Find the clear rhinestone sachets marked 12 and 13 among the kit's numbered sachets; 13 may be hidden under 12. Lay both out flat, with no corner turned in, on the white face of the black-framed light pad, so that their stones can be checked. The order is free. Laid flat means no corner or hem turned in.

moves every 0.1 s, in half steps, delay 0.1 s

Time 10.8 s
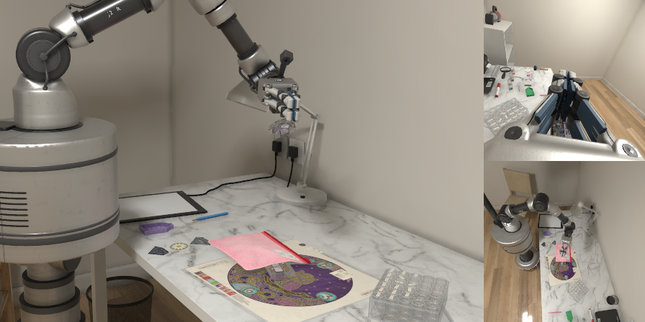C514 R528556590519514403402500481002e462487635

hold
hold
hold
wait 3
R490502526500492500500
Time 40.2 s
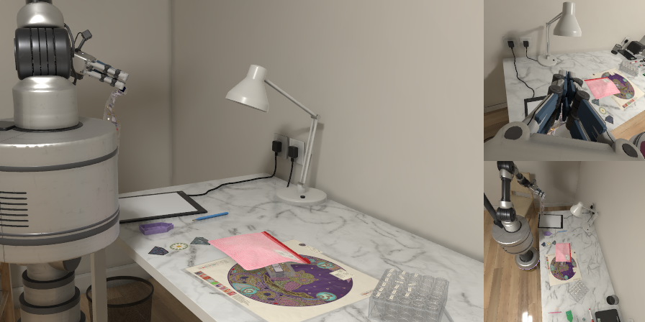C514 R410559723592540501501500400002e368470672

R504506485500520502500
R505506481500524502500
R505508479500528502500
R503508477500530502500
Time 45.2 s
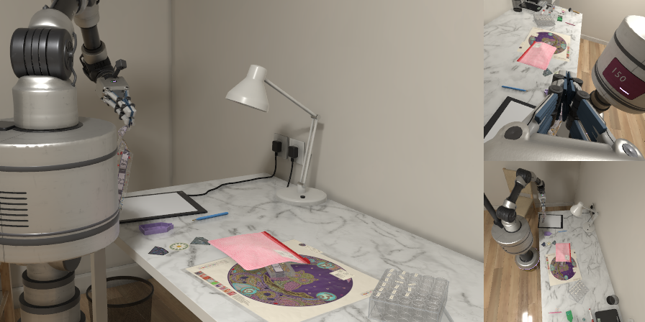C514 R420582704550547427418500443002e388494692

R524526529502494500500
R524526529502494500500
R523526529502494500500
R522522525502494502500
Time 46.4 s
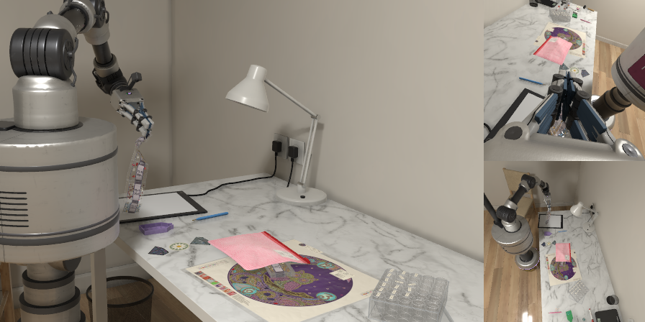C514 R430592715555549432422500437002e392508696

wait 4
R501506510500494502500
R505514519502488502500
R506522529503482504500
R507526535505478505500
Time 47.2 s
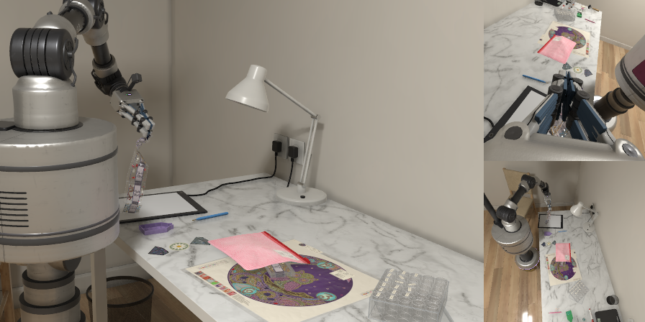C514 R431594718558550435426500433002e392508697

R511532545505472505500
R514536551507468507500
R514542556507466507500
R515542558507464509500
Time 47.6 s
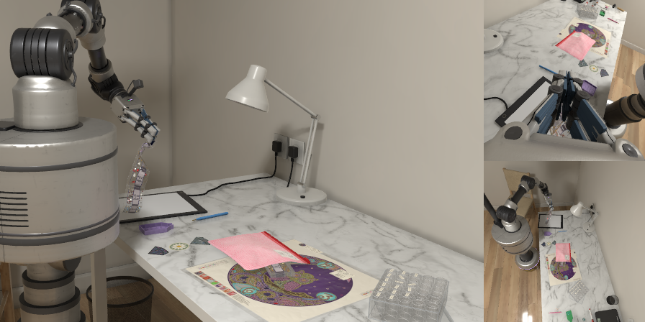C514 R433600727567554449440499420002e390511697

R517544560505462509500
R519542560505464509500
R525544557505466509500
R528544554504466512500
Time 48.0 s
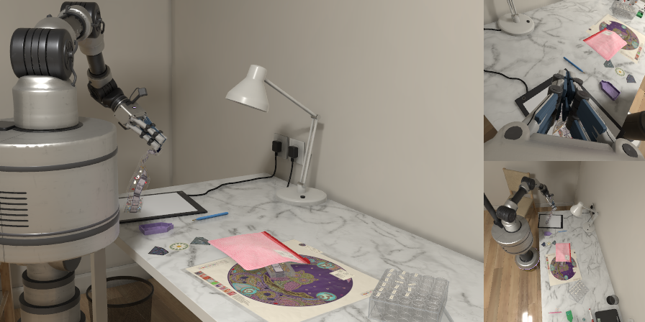C514 R436609739573560468461499408002e389515698

R530544554504466512500
R528544554504466512500
R528542552504468512500
R528540550502470512500
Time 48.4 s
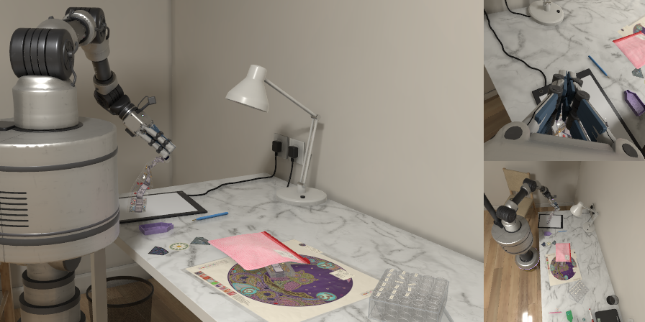C514 R442618750574566486483499402002e392518699

R525536545501474510500
R524532537503476508500
R519524532503480506500
R513520522501486506500
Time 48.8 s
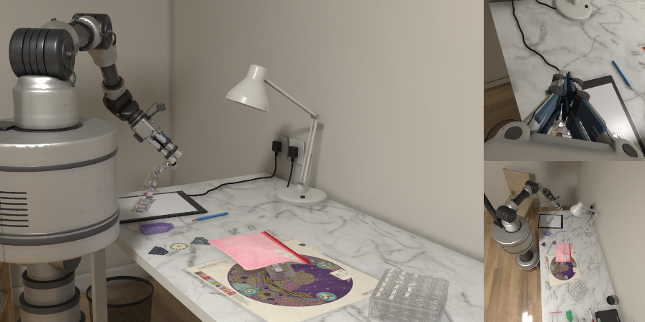C514 R447625758571571500500500400002e396522699

R508512513501492504500
R503504506
hold
hold
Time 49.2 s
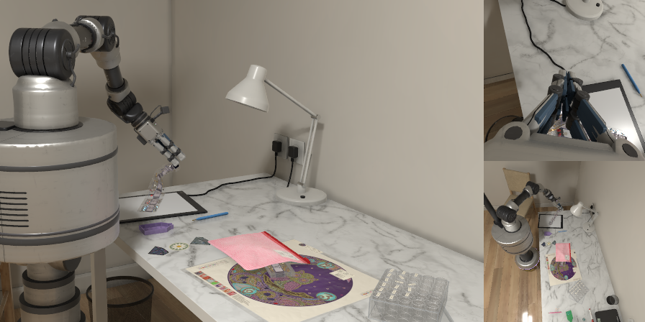C514 R448627761569572504505500400002e398524699

hold
hold
R503506508500494500500
R509514519500488502500
R512524528499482504500
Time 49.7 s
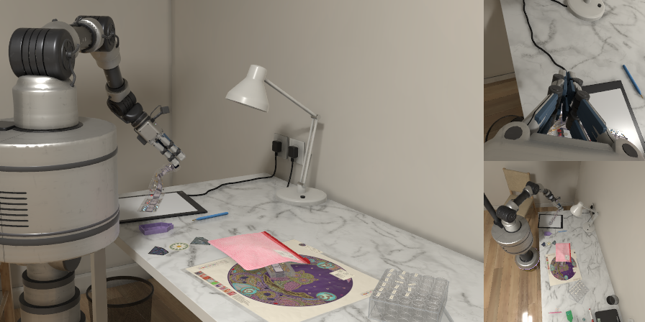C514 R449627761569572505508500400002e398524699

R515530534499478504500
R516534538499476506500
R518534542499474506500
R519534544499472506500
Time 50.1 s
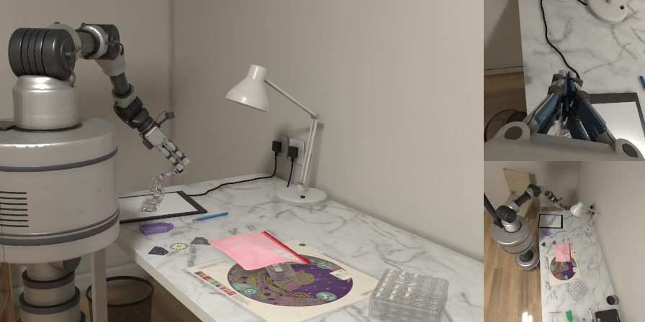C514 R452633768565575514522499402002e401530699

R518534542499472506500
R518532540501474506500
R516532540501474506500
R513528532499478504500
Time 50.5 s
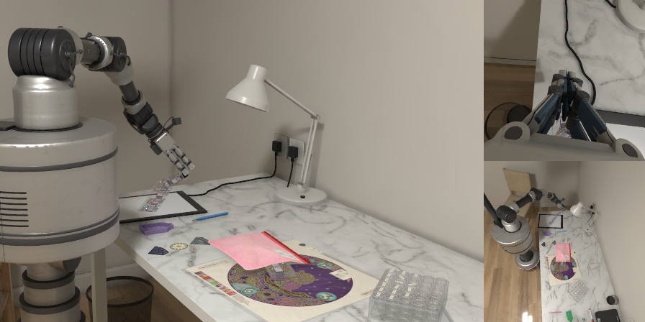C514 R455640777558578525539500408001e405538698

R510520525499484504500
R506510515500490502500
hold
hold
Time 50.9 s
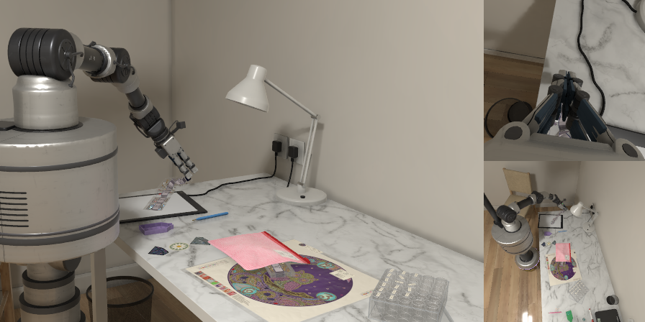C514 R457643781554579530548500412001e408545697

hold
R500500500500500500512
R500500500500500500526
R500498500
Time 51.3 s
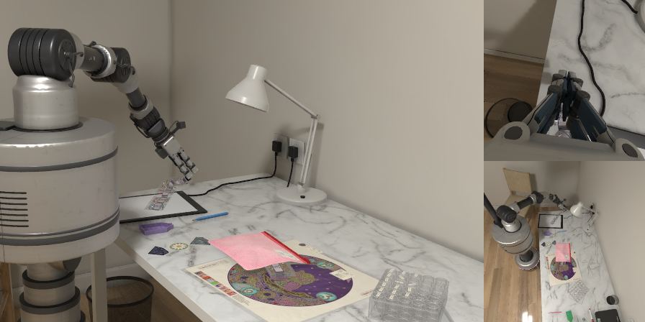C514 R457643781554579530549500413004e408545696

R500496500500500500536
R500492500
R500488498500500500531
R497470492
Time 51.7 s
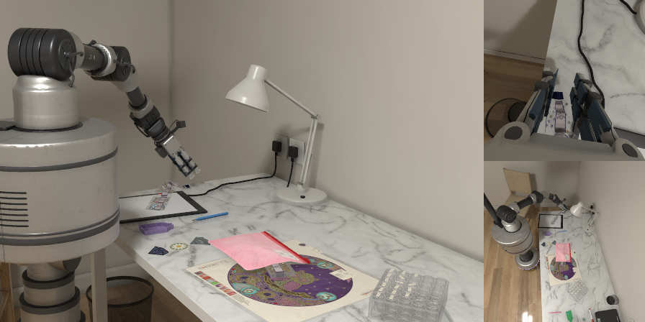C514 R457642781554579530549500413035e408544697

R496450484500500500531
R490430471500502500500
R483424456500506500522
R471434438500508498500
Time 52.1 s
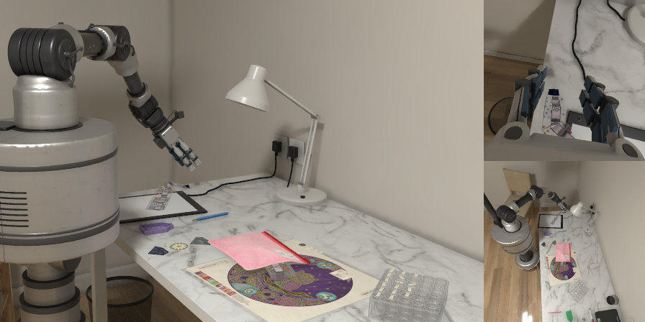C514 R456632777554579530548501412071e408530698

R460450423499512496513
R453466412499516496500
R450474410501518496515
R450478406501518494500
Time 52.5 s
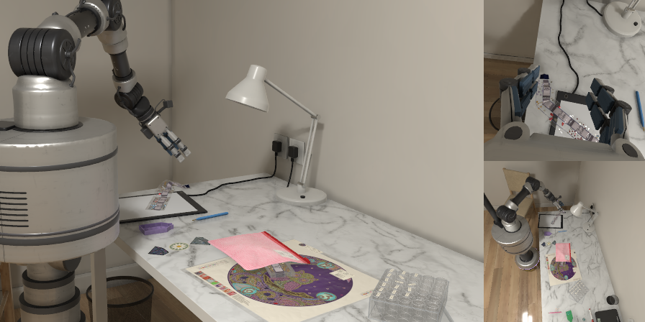C514 R448622762558577526541500409090e403509696

R448478407499518494514
R448478409499518496500
R450478408499518496513
R450478408501518494500
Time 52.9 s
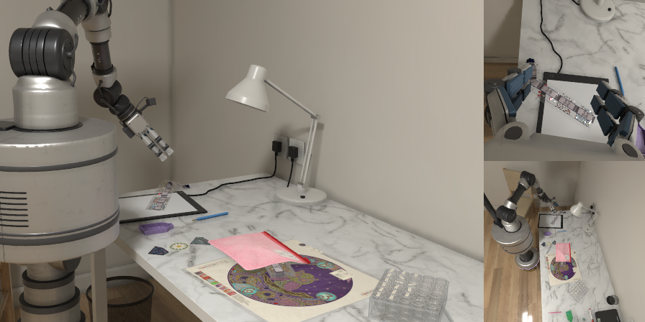C514 R438617744563575520530500405107e395498693

R450480410501518494512
R456482422499516496500
R464484435499514496500
R480492461
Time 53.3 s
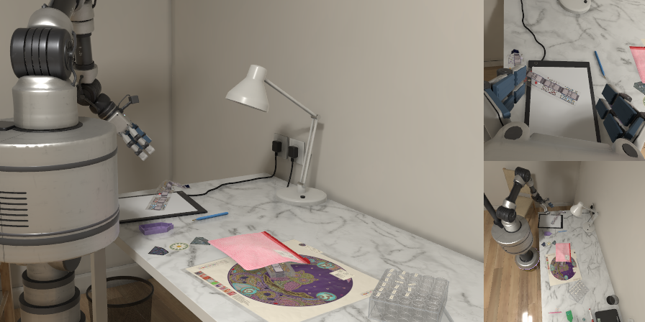C514 R428613727567573514520501402120e387490690

R491498483
hold
hold
hold
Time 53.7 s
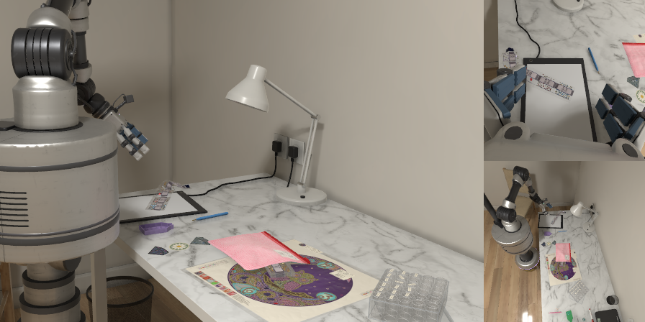C514 R426612724568572512517500402120e384489689

hold
hold
hold
hold
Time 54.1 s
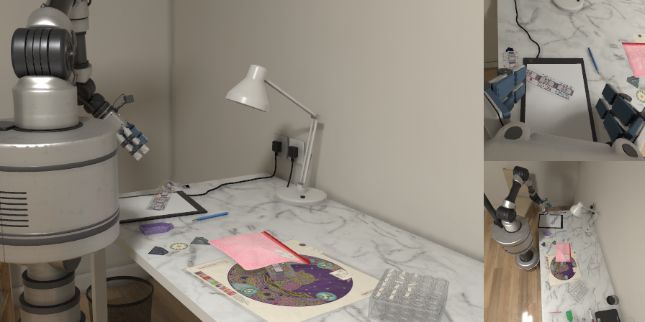C514 R426612724568572512517500402120e384489689

hold
hold
hold
hold
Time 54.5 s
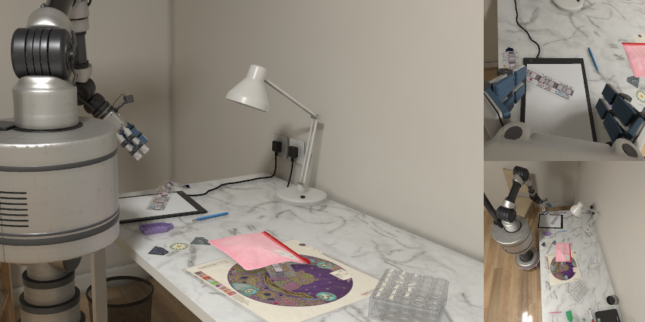C514 R426612724568572512517500402120e384489689

done
